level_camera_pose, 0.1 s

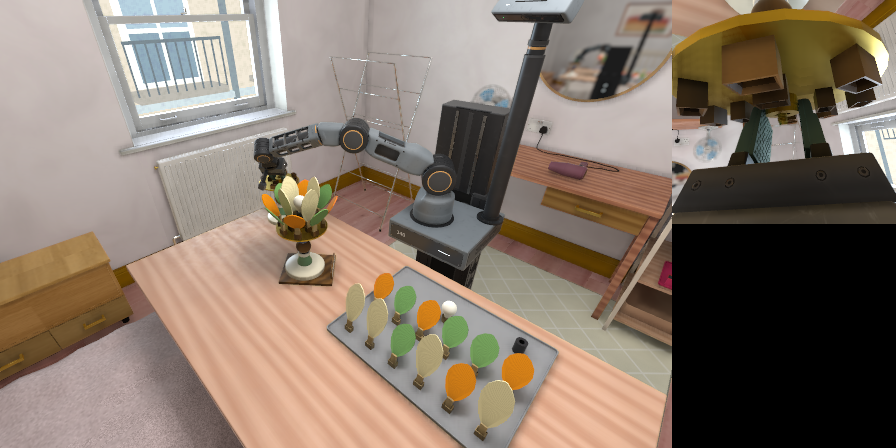R -245 568 1261, 12 79 60, -98 1 18, 31. Base. Camera 1573, -1 54 84, 100 1 0
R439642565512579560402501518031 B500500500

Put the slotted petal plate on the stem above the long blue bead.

R439643565512579560402501518001
